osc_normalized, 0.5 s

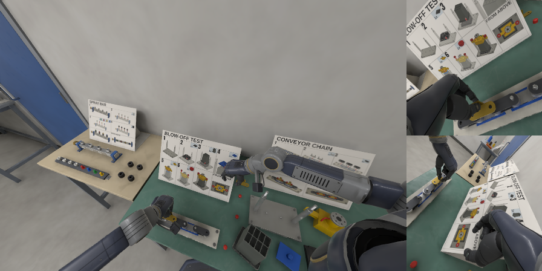R 413 -167 170, 0 0 -100, 52 86 0, 23, tips 15 20 125, 15 73 126, 6 43 74, -10 40 66, -21 39 59. L 345 117 74, -2 0 -100, -95 32 2, 0, tips 15 -42 124, 16 -55 125, 7 -45 63, -10 -42 56, -22 -42 51. Base. Camera 115 -9 736, 73 -8 -67, -11 -99 0

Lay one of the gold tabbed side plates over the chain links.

[0.000, 0.000, 0.000, 0.000, 0.000, 0.000, 0.52, 0.000, 0.000, 0.000, 0.000, 0.000, 0.000, 0.000, 0.000, 0.000, 0.000, 0.000, 0.000, 0.000, 0.000, 0.000, -0.002, 0.000, -0.042, 0.000, 0.000, 0.000, 1.00, 0.000, 0.000, 0.000, 0.000, 0.000, 0.000, 0.000, 0.000, 0.000, 0.000, 0.000, 0.000, 0.000, 0.000, 0.000, 0.000, 0.000, 0.000]
